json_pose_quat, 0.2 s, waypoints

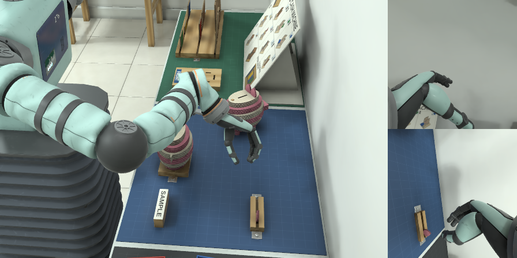R 546 -141 146, 15 -51 -85, 96 29 -1, 19, tips 13 23 104, 18 55 105, 4 55 105. L 459 308 517, 30 -85 -44, -95 -25 -17, 81, tips 13 10 103, 18 -89 104, 3 -89 105. Base. Camera 520 -980 877, -8 79 -61, 100 9 -2
{"right": {"position": [0.546, -0.141, 0.146], "rotation": [0.220, 0.571, 0.773, -0.166], "gripper": 0.019, "thumb": [0.013, 0.023, 0.104], "index": [0.018, 0.055, 0.105], "middle": [0.004, 0.055, 0.105]}, "left": {"position": [0.459, 0.308, 0.517], "rotation": [0.266, 0.643, -0.553, 0.459], "gripper": 0.081, "thumb": [0.013, 0.010, 0.103], "index": [0.018, -0.089, 0.104], "middle": [0.003, -0.089, 0.105]}, "base": [0.000, 0.000, 0.000]}

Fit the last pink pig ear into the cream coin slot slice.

{"right": {"position": [0.566, -0.160, 0.125], "rotation": [0.209, 0.629, 0.727, -0.180], "thumb": [0.013, 0.024, 0.104]}, "left": {"position": [0.460, 0.308, 0.516], "rotation": [0.265, 0.644, -0.553, 0.458]}}
